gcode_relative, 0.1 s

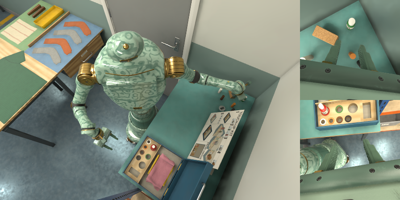R 364 -167 219, 26 46 -85, 88 -48 0, 60. L 57 759 129, -10 47 -88, 98 21 0, 42. Base. Camera 598 119 1288, -44 -3 -90, 6 100 -6

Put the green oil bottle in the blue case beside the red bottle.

T1 G91 G1 X-0.1 Y0.3 Z0.1
T2 G91 G1 X-4.9 Y19.1 Z-0.7 A0.2 B0.2 C1.2 S42.0
